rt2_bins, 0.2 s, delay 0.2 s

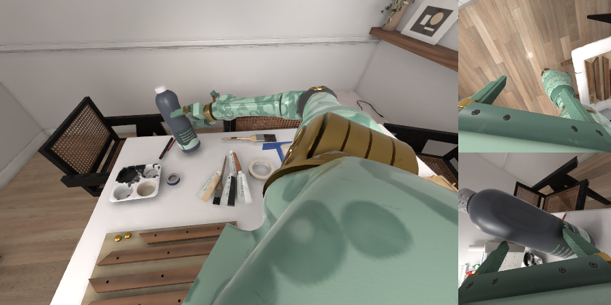R 563 -537 919, 88 14 -45, -25 -66 -71, 110. L 385 432 1182, 0 0 -100, 0 -100 0, 110. Base. Head -62 45. Camera 109 -72 1362, 33 -62 -71, -88 -47 0

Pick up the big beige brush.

0 125 115 134 90 135 155 0 128 128 128 128 128 128 0 128 128 128 128 128
